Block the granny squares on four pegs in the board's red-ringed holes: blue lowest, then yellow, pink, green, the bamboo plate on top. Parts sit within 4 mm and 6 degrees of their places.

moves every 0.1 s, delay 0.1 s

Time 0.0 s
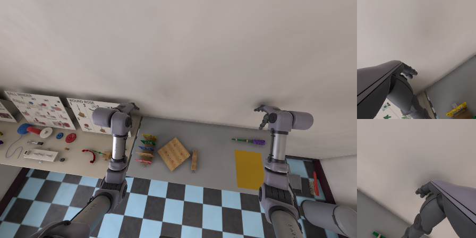C564 R620656327500600500513500599096t515488623i526605624m505606625r484606622l460602603e593635231 L436653329500600500487500401096t515512623i526395624m505394625r484394622l460398603e431648238

hold
Lm500502500
Lm500519499r501511501l500502501
Lm500544485r504542494l505524507
Li500501500m500556462r505563467l511553495
Lm500542456r504552447l512561467
Lm500519468r501524456l507540453
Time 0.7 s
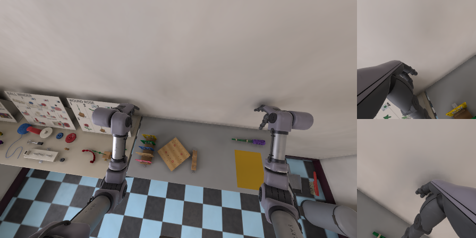C564 R620656327500600500513500599096t515488623i526605624m505606625r484606622l460602603e593635231 L436653329500600500487500401076t515512623i526396625m505447600r489449604l469438606e431648238

Lr500504478l502511465
Lm500501494r500501493l499498484
Li500501501m500500495r500500495l500499494
Lt500497501i499508501
Lt500493501i499511501r500499498
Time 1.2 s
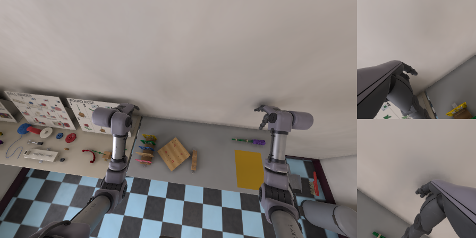C564 R620656327500600500513500599096t515488623i526605624m505606625r484606622l460602603e593635231 L436653329500600500487500401071t515512623i526396625m505457576r489461568l473462561e431649238

Lt500490501i499513500l500500499
Lt500489500i499511495
Lt500490498i499510491
Lt500489493i499510487
Lt500489489i499509489
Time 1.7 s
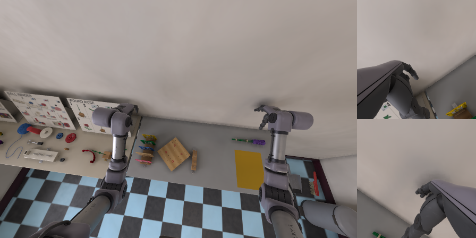C564 R620656327500600500513500599096t515488623i526605624m505606625r484606622l460602603e593635231 L436653329500600500487500401045t515497623i524417619m505457574r489460566l473462560e431649238

Lt500489486i499510493
Lt500490490i499510497
Lt500490495i499509499
Lt500490499i499509500
Lt500490500i499505500
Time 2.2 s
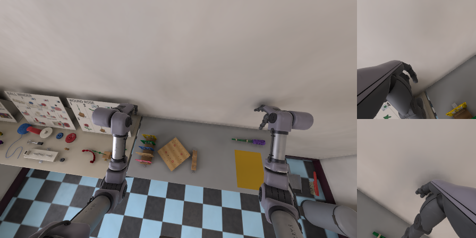C564 R620656327500600500513500599096t515488623i526605624m505606625r484606622l460602603e593635231 L436653329500600500487500401021t515480609i523432610m505457574r489460566l473462560e431649238

Lt500490500i499505500
Lt501500499i500503498r500500499
Lt501493496i499511494m500500497r500500497l500500498
Lt500504500i500501500m500500501r500500501l500500501
Lt499500501m500500501r500500501l500500501
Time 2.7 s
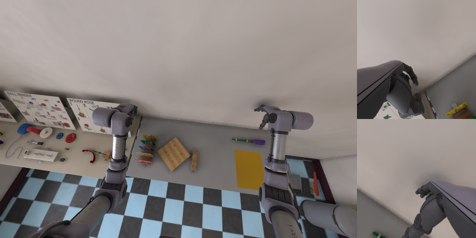C564 R620656327500600500513500599096t515488623i526605624m505606625r484606622l460602603e593635231 L436653329500600500487500401005t516470607i522442606m505457573r489460564l473462559e431649238

Lt499499501l500500501
Lt501493497i500506497m500500499r500500499l500500499
Lt500499500i500499500m500499500r500499500l500500499
Lt500500501m500499500r500500501
Lm500500501r500500501
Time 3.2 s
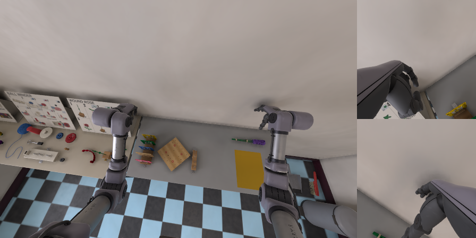C564 R620656327500600500513500599096t515488623i526605624m505606625r484606622l460602603e593635231 L436653329500600500487500401004t516468607i522441608m505456574r489460566l473462559e431649238

Ll500500501
B499500497
B495501491
B491503481
B486504471
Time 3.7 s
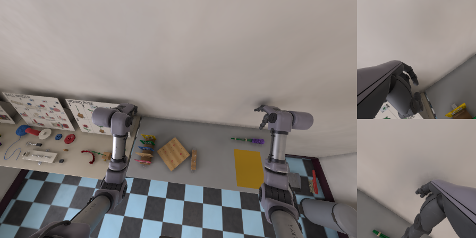C564 R621656326500600500514500599096t515488623i526605624m505606625r484606622l460602603e592635231 L437653329500600500486500401007t515469609i522438609m505456575r489460566l473462560e431649237

B482506462
B478507454
B474508446
B470510438
B467511432
